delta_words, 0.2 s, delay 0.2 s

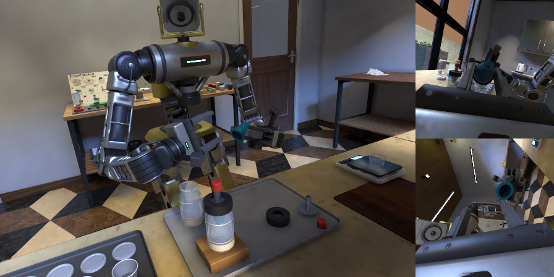R -2 194 647, 73 -17 67, 26 96 -5, 63. L 77 227 697, -62 -38 -69, -73 -3 68, 38. Base. Camera 429, -3 33 95, 100 8 0

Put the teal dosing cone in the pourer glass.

R right 20 up 4 away 18 tipaway 0 L left 10 up 40 away 10 tipnear 12 cw 4 tipleft 8 close 3 B500500500
